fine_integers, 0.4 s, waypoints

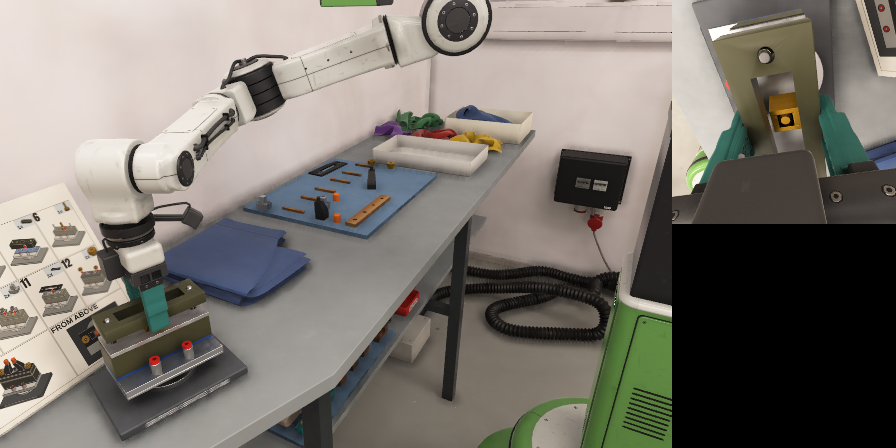R 595 520 976, -2 -1 -100, 95 -32 -1, 56. Base. Camera 36 898 1397, 47 -77 -42, -86 -51 -3
59489,52048,97607,-25506,-18301,279,5578,0,0,0

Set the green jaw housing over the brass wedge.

59515,52074,97195,-25472,-18222,77,4588,44,-38,-2
